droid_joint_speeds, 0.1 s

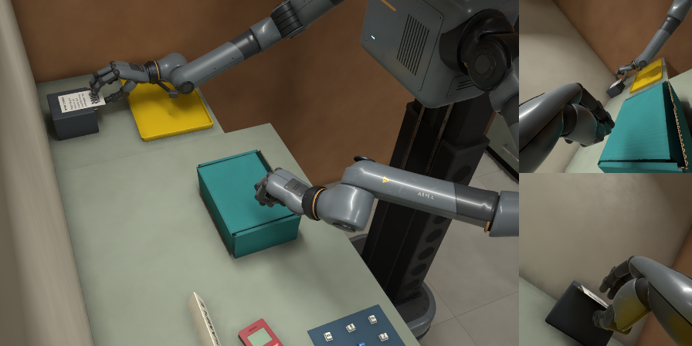R joints 14 39 -20 59 44 24 1, 692 -472 82, 82 -1 -57, 57 -1 82, 30, tips 16 24 123, 26 70 125, 6 69 125, -13 41 67. L joints 7 69 -35 129 89 -19 -36, 465 106 150, 24 -44 -87, -41 77 -50, 0, tips 16 -49 121, 24 -53 125, 6 -49 124, -14 -43 57. Torso joints 779. Base. Camera 837 774 979, -33 -63 -70, -91 42 5

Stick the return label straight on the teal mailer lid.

[0.00, 0.00, 0.00, 0.00, 0.00, 0.00, 0.00, 0.77, 0.000, 0.000, 0.000, -0.002, -0.018, 0.000, 0.000, -0.023, 0.000, 0.000, 0.000, 0.000, 0.00, 0.00, 0.00, 0.00, -0.01, 0.00, 0.01, 1.00, 0.000, 0.000, 0.000, 0.000, 0.000, 0.000, 0.000, 0.000, 0.000, 0.000, 0.000, 0.000, 0.000, 0.000, 0.000, 0.00]
